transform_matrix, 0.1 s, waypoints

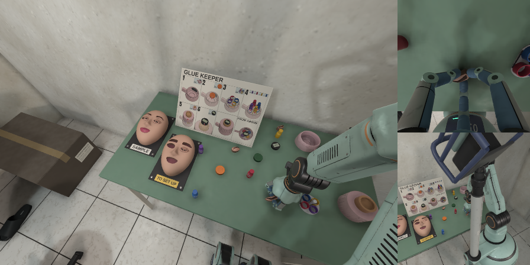R 299 1 22, -1 0 -100, -51 -86 0, 15, tips 0 -15 146, 14 8 146, -14 8 146. Base. Camera 42 233 707, 55 18 -82, 31 -95 0
matrix: 0.859 -0.512 -0.005 0.299 -0.512 -0.859 0.002 0.001 -0.005 0.001 -1.000 0.022; gripper: 0.015; thumb: 0.000 -0.015 0.146; index: 0.014 0.008 0.146; middle: -0.014 0.008 0.146
base: 0.000 0.000 0.000

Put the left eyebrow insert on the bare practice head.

matrix: 0.860 -0.510 -0.009 0.299 -0.510 -0.860 -0.004 0.009 -0.006 0.009 -1.000 0.038; gripper: 0.000; thumb: 0.000 -0.011 0.144; index: 0.010 0.007 0.145; middle: -0.011 0.006 0.144
